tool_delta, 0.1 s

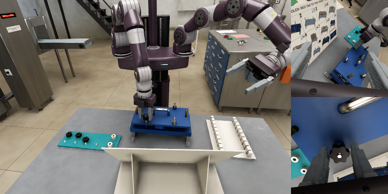R -21 503 640, 0 100 -1, 93 -1 -37, 39. L 328 278 541, -89 40 -21, -34 -29 90, 94. Base. Camera 651, -2 52 85, 100 4 0

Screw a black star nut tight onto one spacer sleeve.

R500501500500500439500 L500500500 B500500500
